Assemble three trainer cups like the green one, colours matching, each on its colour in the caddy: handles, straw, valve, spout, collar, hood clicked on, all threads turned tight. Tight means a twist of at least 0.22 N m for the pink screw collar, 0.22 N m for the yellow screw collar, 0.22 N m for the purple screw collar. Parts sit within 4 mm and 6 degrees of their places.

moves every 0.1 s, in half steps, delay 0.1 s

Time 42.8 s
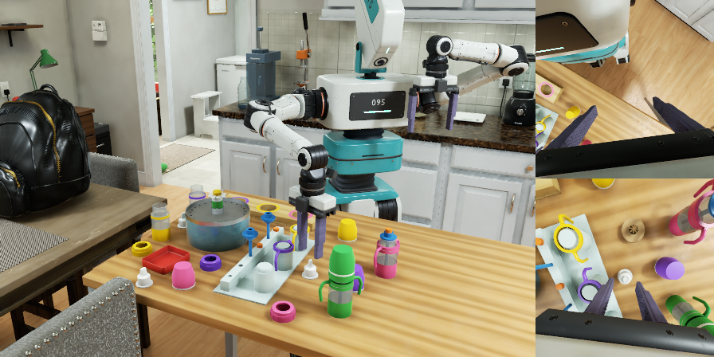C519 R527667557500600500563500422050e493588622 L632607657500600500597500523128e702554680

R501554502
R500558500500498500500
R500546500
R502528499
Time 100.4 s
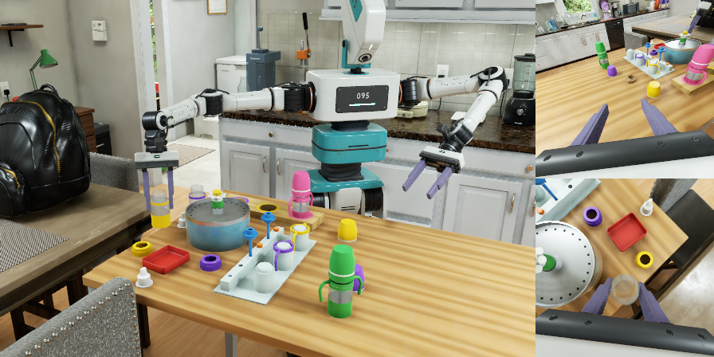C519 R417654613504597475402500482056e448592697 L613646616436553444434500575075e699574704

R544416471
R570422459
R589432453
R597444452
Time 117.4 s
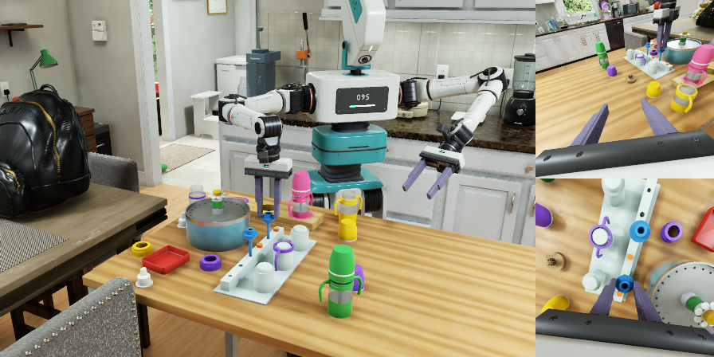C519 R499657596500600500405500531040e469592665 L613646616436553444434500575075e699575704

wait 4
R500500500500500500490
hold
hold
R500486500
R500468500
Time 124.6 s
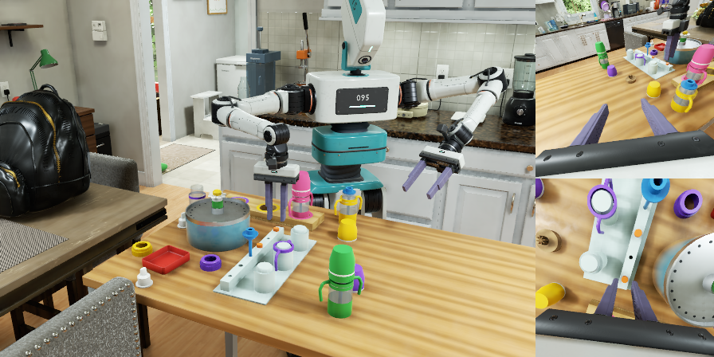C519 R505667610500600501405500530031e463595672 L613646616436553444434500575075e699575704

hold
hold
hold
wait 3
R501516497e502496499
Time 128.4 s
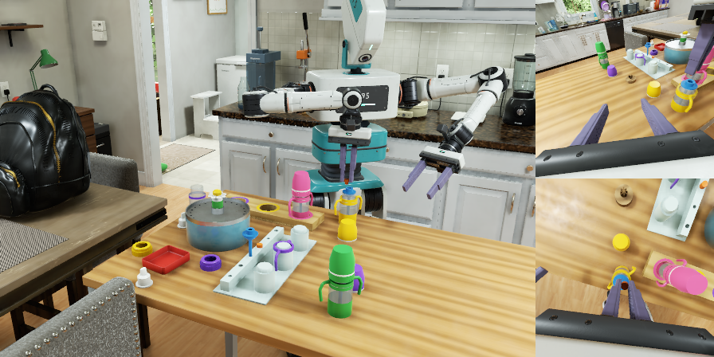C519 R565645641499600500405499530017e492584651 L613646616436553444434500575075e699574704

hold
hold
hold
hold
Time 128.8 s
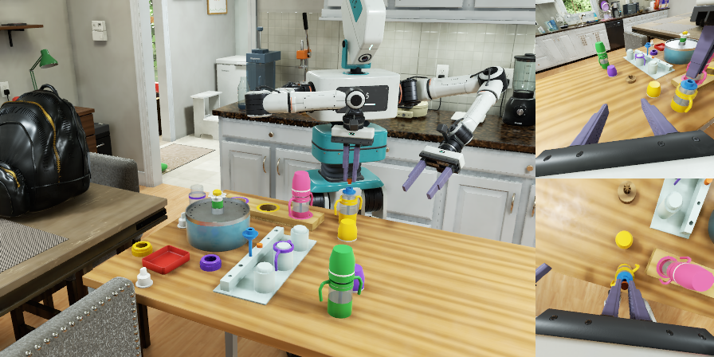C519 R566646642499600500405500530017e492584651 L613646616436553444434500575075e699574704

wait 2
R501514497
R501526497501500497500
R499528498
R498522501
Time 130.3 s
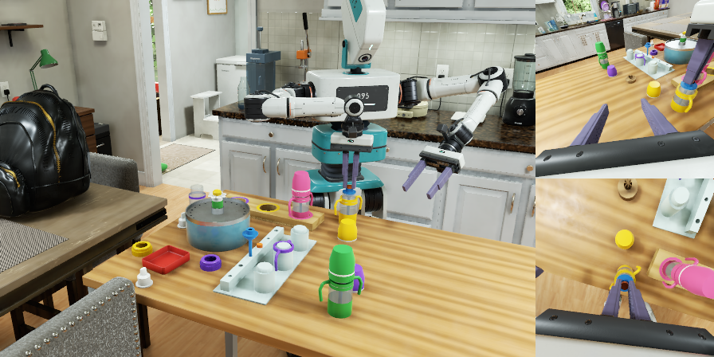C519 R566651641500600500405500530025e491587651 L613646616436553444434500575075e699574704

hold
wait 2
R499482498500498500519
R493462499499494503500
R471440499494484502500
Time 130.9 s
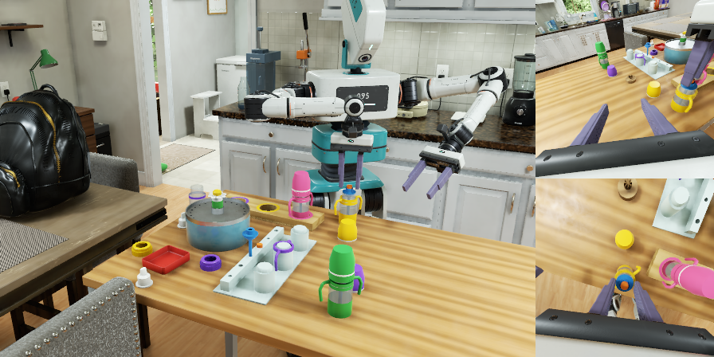C519 R566649641500600499404500529051e491585652 L613646616436553444434500575075e699574704

R443424497490474502500
R412428497488470503500
R395444495488470503500
R386460495490470502500
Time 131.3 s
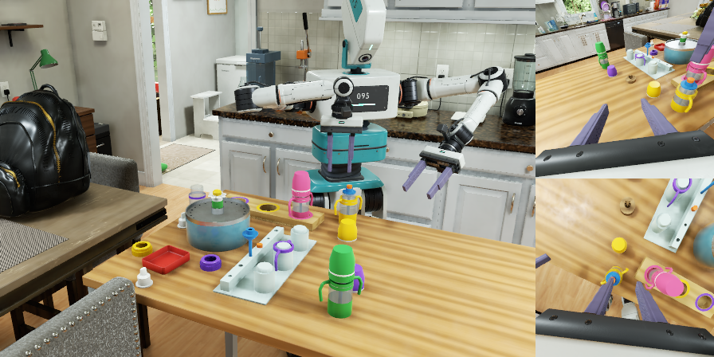C519 R551634641499600491401500510051e476581661 L613646616436553444434500575075e699574704

R381470494490470502500
R379478495489472500500
R377484496489472500500
R377490496489472500500
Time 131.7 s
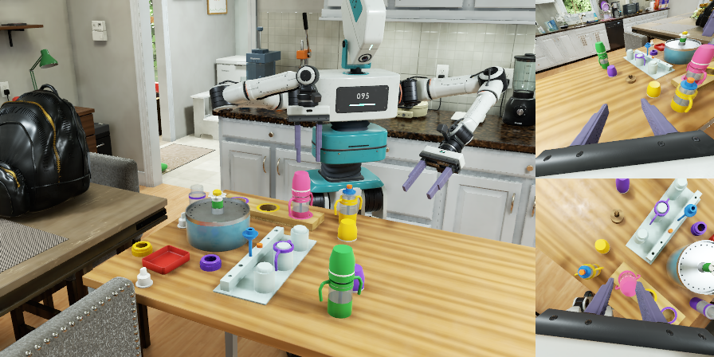C519 R525627639503598483401501488051e455586683 L613646616436553444434500575075e699574704

R379496495489472500500
R379502495491472499500
R379506495490472497500
R380510497488472498500e482530600 Le500500500
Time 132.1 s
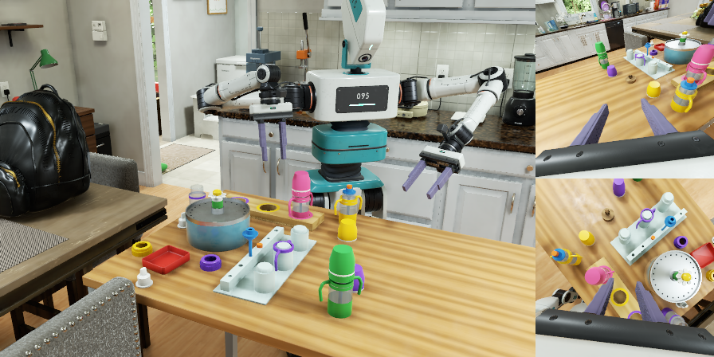C519 R498627638509597476406501467051e445592709 L613646616436553444434500575075e699574704

R380514497488472498500
R384520495490472496500
R384526497492472497500
R384532497490472497500e502516538
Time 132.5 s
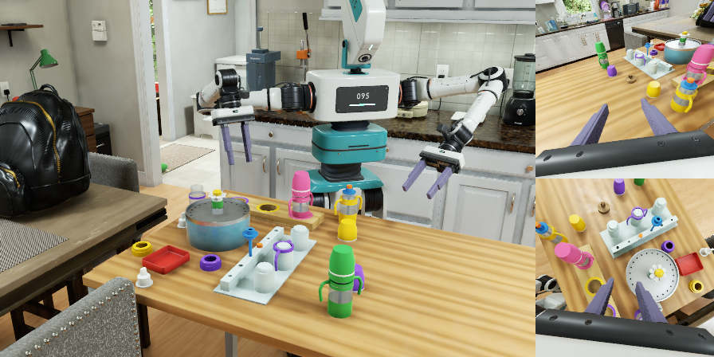C519 R471631638519594472415501448051e444597725 L613646616436553444434500575075e699575704

R387540498490472496500e502514521
R393550498491472495500e501506508
R398560498491472495500e499504487
R410572496491472495500
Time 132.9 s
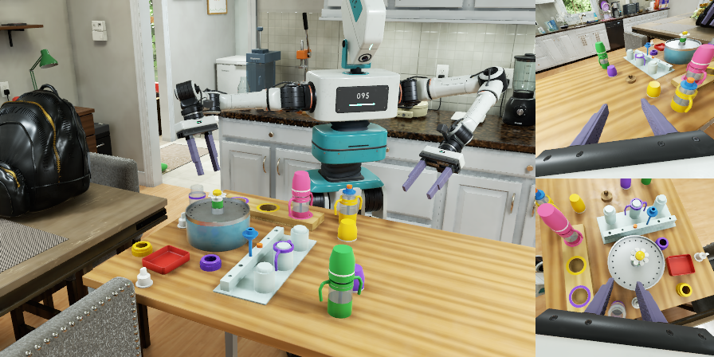C519 R449639637528591470426501433051e444599728 L613646616436553444434500575075e699574704

R423582497491474495500
R445586498494476496500
R467582498496480495500
R484562498497488499500
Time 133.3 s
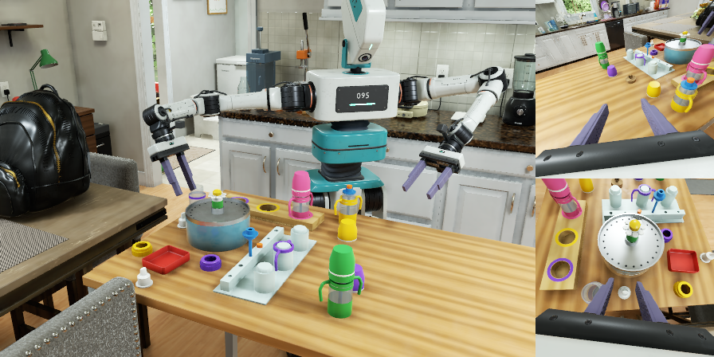C519 R432656637539588472441500420051e444598721 L613646616436553444434500575075e699574704

R493538499498494501500
R498516501
hold
hold
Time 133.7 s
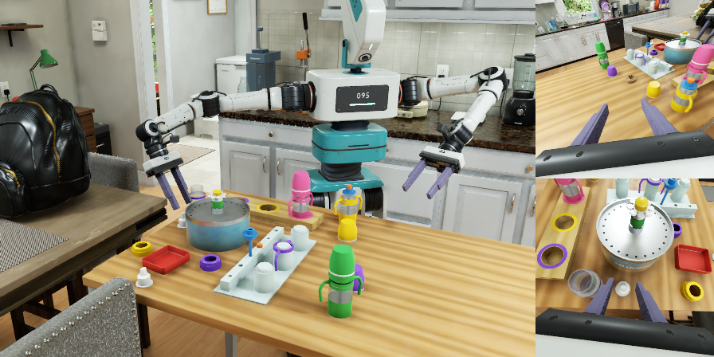C519 R430666637542587473446500416051e444598716 L613646616436553444434500575075e699574704

hold
hold
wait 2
R502520499
R504542498
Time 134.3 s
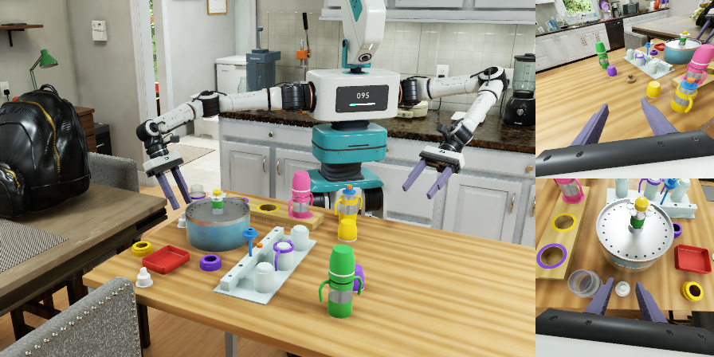C519 R430667637542587473446500416051e444598716 L613646616436553444434500575075e699574704

R504556498
R502560499499500498500e503506480
R498548501
R497528499
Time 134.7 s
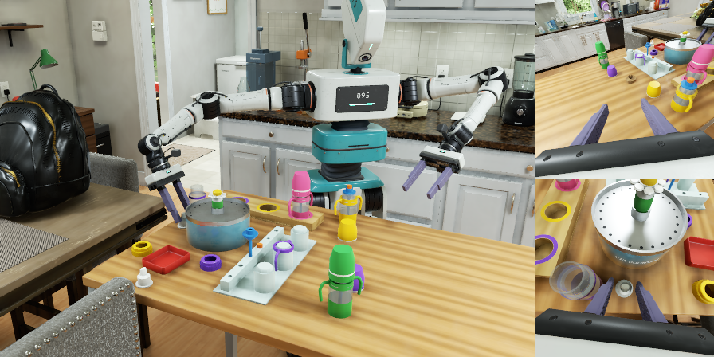C519 R431678637543586473446501416051e445598713 L613646616436553444434500575075e699574704

R500514500
R500504500
hold
R500500500501500502473
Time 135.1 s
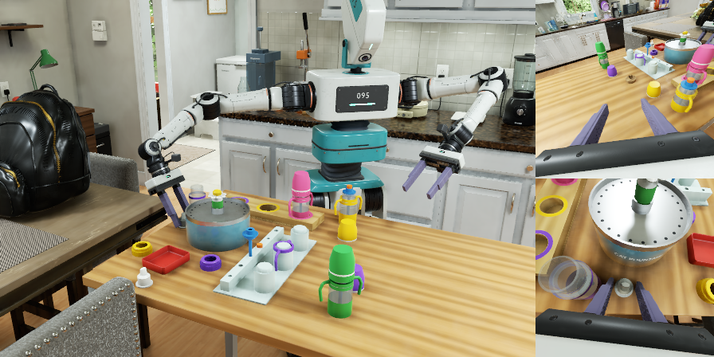C519 R430681637543586473446500416051e445598712 L613646616436553444434500575075e699574704

R500500500
hold
hold
hold
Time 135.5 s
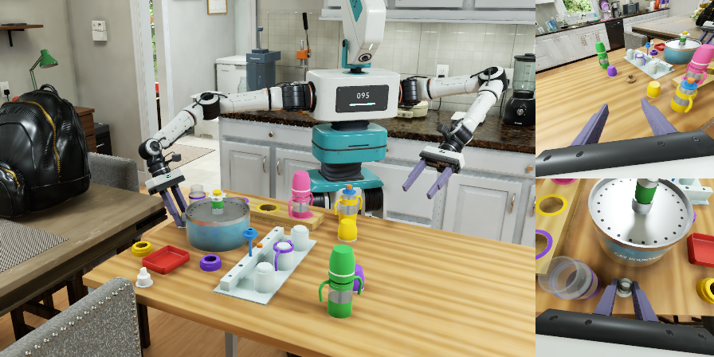C519 R430681637542587473446500416032e445598712 L613646616436553444434500575075e699574704

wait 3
R500484500
R503462501500498500500
R509432501499496498500
R513406501499492498500
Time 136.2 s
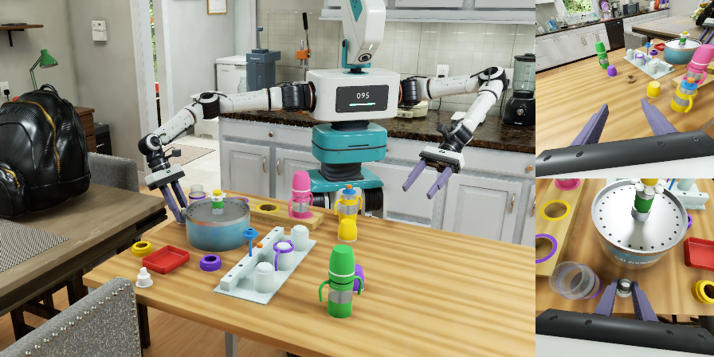C519 R431673637542587473447500415032e444598715 L613646616436553444434500575075e699574704

R526394500500490500500
R539392501500488500500
R555394502502486499500
R569400500501486497500
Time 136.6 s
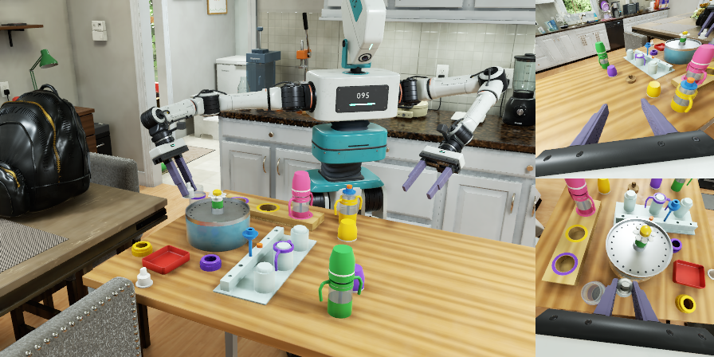C519 R439649637544587477454499411032e444597719 L613646616436553444434500575075e699574704

R582410499499484498500
R591420502499484498500
R600430501501482497500
R606440500501482497500e502500478
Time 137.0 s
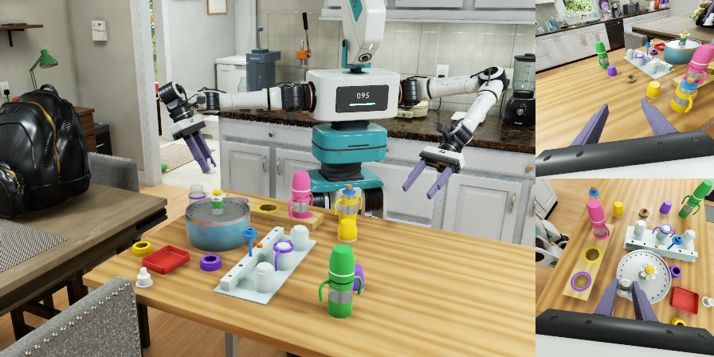C519 R456632637546587481463499407032e444596719 L613646616436553444434500575075e699574704

R610450499501482497500
R612458500499482498500
R617466500499480498500
R617472502501480497500
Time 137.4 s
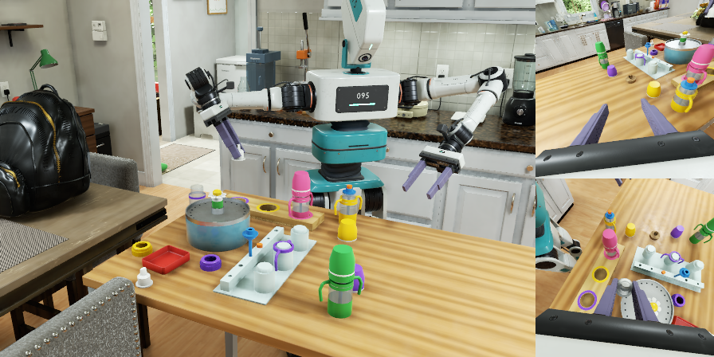C519 R484621637548587489479499402032e445594712 L613646616436553444434500575075e699574704

R619482501501482497500
R620490499499482498500
R618496500499480498500
R618504500499480498500
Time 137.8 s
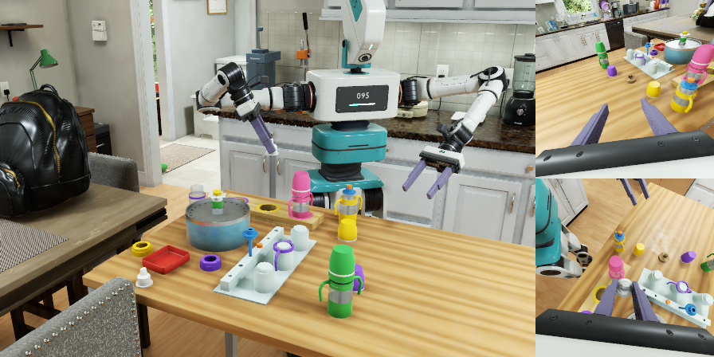C519 R507618638549587495491500400032e446592705 L613646616436553444434500575075e699574704

R618514500499480498500
R617524500499480498500
R612540500499480498500e532486435
R601552500499480498500e534488439
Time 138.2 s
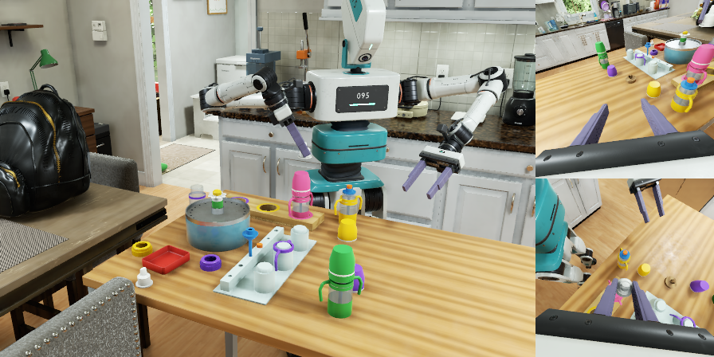C519 R536624638549587505509500400032e453587687 L613646616436553444434500575075e699574704

R577562499499482498500
R552566501499486498500
R528554500499492498500
R510534498500496500500
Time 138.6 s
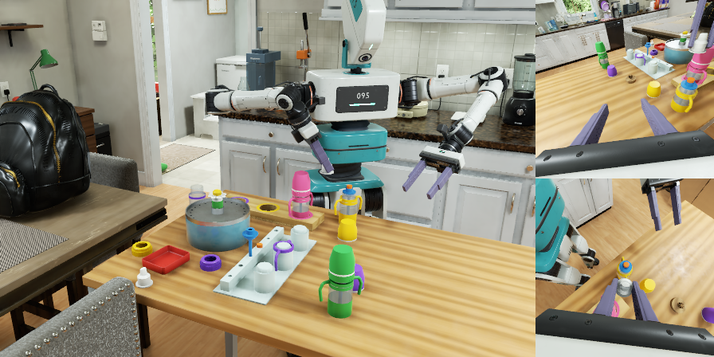C519 R549637638549586510520500402032e458588679 L613646616436553444434500575075e699574704

R500516500
hold
hold
R499500498
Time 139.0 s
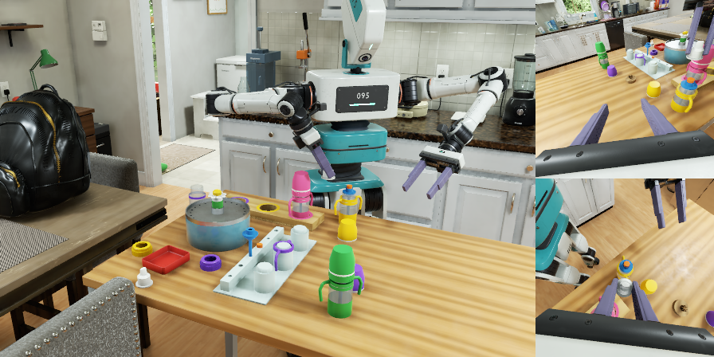C519 R549639638549587510521500402032e458589678 L613646616436553444434500575075e699574704

hold
hold
hold
R519500503
R538502508
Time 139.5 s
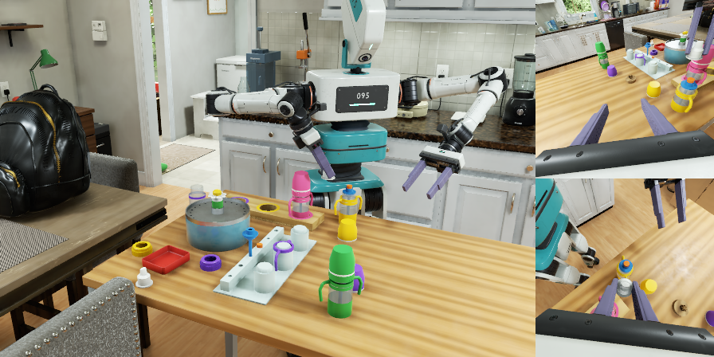C519 R549639638549587510521500402032e459589677 L613646616436553444434500575075e699574704

R553504513
R562506516
R562512514e531490466
R554520511
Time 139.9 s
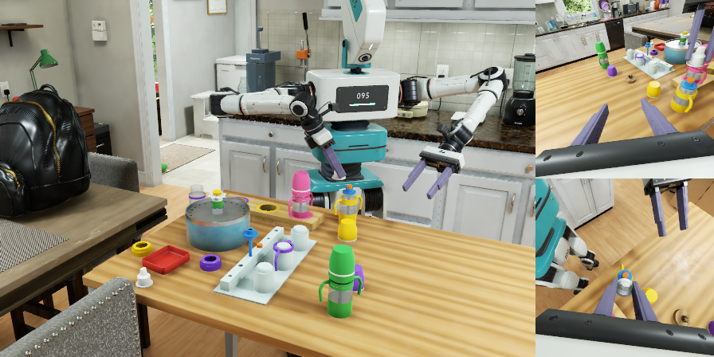C519 R562640641549587511521500402032e465587670 L613646616436553444434500575075e699574704

R533530506
R512538502
R500538500
R498532501
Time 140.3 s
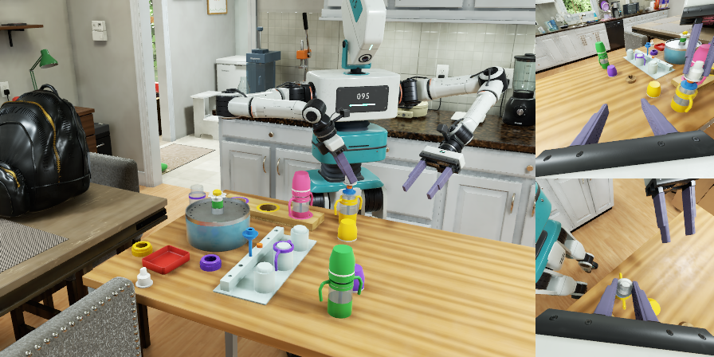C519 R567647642549587511521500402032e467589668 L613646616436553444434500575075e699574704

R500526500
R500520500
hold
R500502500
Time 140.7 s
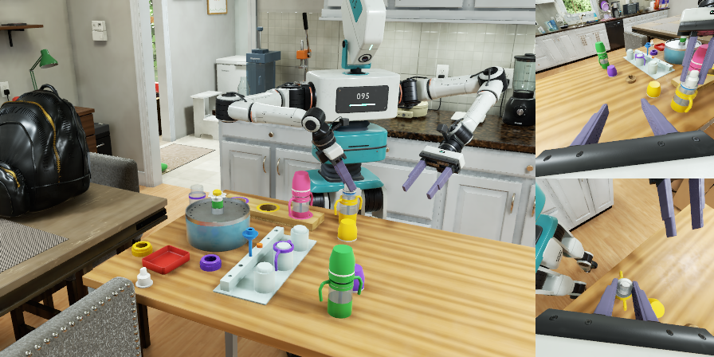C519 R567652642549587511521500402032e467591668 L613646616436553444434500575075e699574704

hold
hold
R500502500500498500515
hold
hold
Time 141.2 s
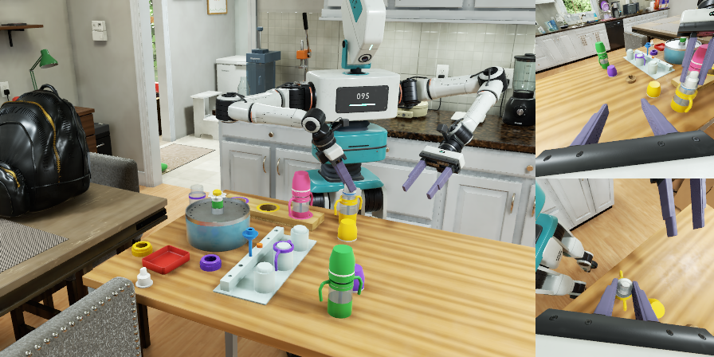C519 R567652642549587511522500402033e467591668 L613646616436553444434500575075e699574704

hold
hold
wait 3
R500482500
R499462498498500501529
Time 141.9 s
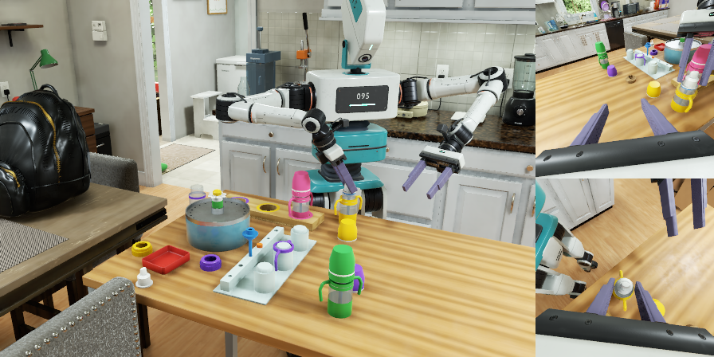C519 R567652642549587511522500402047e467591668 L613646616436553444434500575075e699574704

R496444500499500503500
R486436497499498507500
R454440486498492516500
R417450475496488521500e494470511
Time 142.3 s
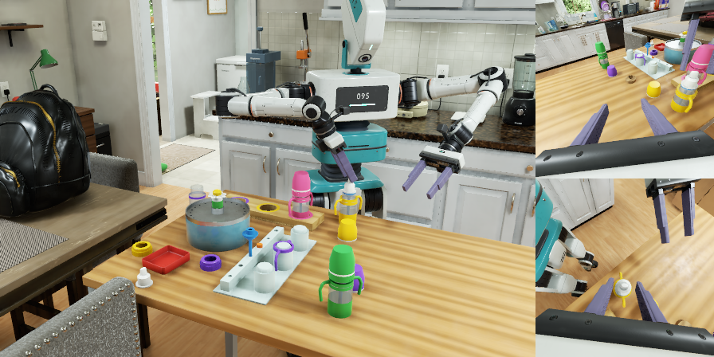C519 R565640642545589510523499403072e467586668 L613646616436553444434500575075e699574704

R392462468495488524500e481476523
R380472464492488523500e478488526
R375482462494488522500e478496526
R371488459494490522500e478500526
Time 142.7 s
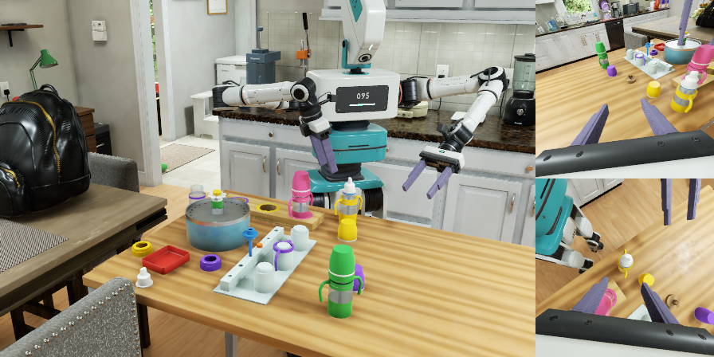C519 R541631634529595509532499405076e462583674 L613646616436553444434500575075e699574704

R371494459494490522500e480500525
R371498459491490521500
R371502459491490521500
R371504459491490521500
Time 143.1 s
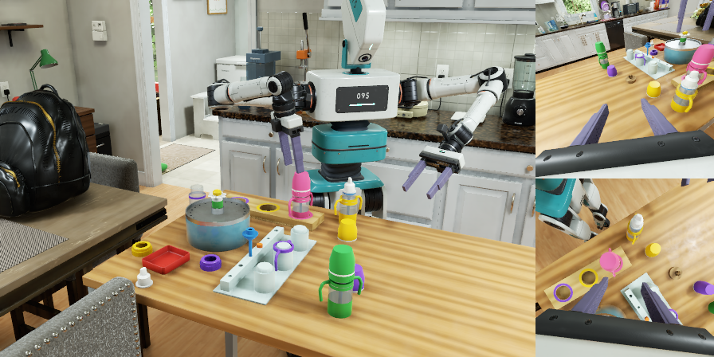C519 R516630627516599506538499408076e459583678 L613646616436553444434500575075e699575704

R371508457490490519500
R371510457490490519500
R371512459490490519500
R373516459490490519500
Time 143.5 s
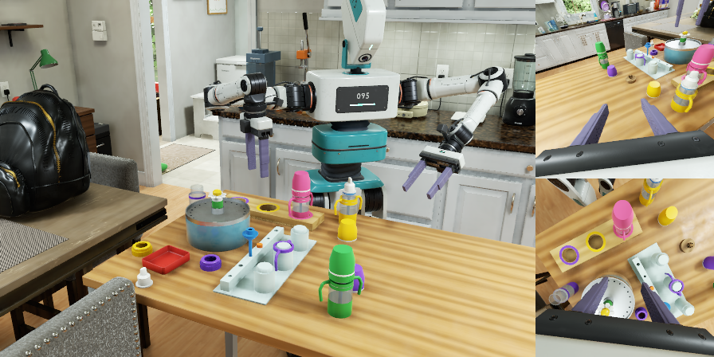C519 R485631617501600499546499411076e455585683 L613646616436553444434500575075e699574704

R372520457490492519500
R372524457489492520500e495500509
R373528459489490520500
R373528459489490520500
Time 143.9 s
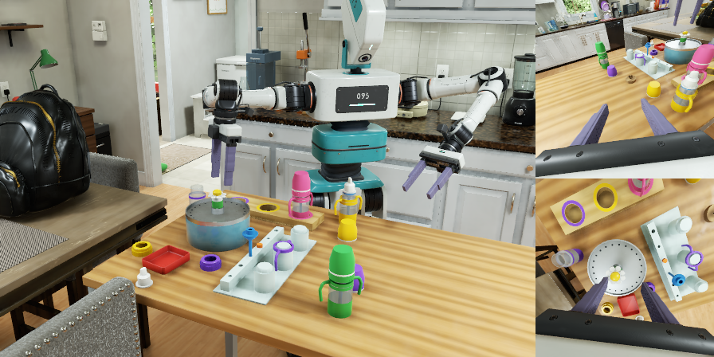C519 R461635609490599493552499414076e454586685 L613646616436553444434500575075e699574704

R375536458489490520500
R379542456487490520500
R382550459486490519500
R385558460486488519500
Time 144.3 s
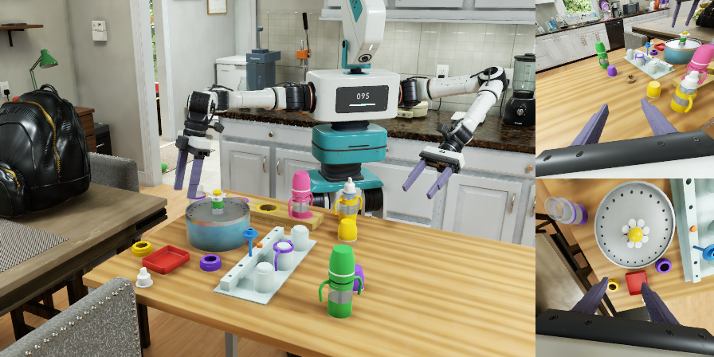C519 R431643599477596483559499419076e454589684 L613646616436553444434500575075e699574704

R392570462486488519500
R406580465486490519500
R429584473485492517500
R452582483488492513500
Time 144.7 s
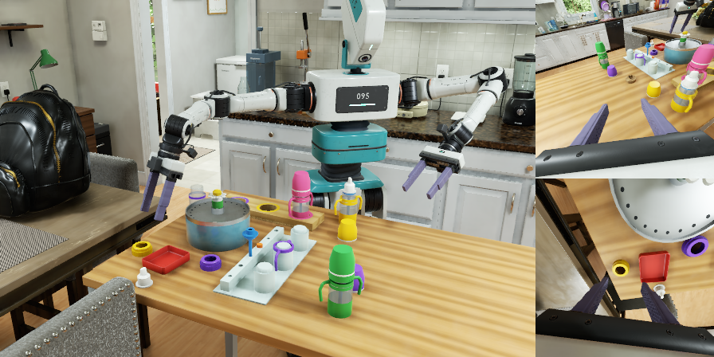C519 R409659591468590472565499424076e456594681 L613646616436553444434500575075e699574704

R474564489491494510500
R489542494494496507500
R497520499
hold
